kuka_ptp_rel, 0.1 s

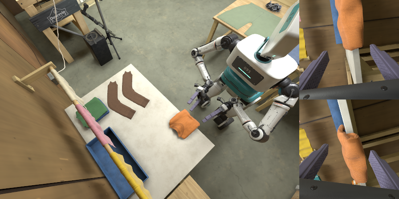R joints 13 39 -74 117 -67 -58 30, 453 -74 5, 96 26 -7, -16 36 -92, 92. L joints 56 24 -124 119 -40 -109 24, 433 78 16, 99 -6 -11, -11 -3 -99, 93. Torso joints 282. Base. Camera 946 165 1152, -20 -37 -91, -84 54 -4

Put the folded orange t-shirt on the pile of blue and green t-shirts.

R: PTP_REL {A1 0.49, A2 0.02, A3 -0.51, A4 -0.11, A5 0.02, A6 -0.46, A7 -3.84}
L: PTP_REL {A1 -0.86, A2 -0.30, A3 0.43, A4 -1.11, A5 -0.99, A6 0.27, A7 -0.36}
